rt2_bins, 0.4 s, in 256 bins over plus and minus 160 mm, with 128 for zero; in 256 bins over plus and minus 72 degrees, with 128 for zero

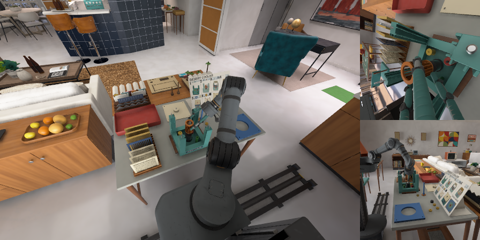R 520 -149 160, 0 74 -68, 86 -34 -37, 66. Base. Camera 14 139 853, 62 -25 -74, -37 -93 0

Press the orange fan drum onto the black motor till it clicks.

0 128 128 121 129 128 129 134 128 128 128
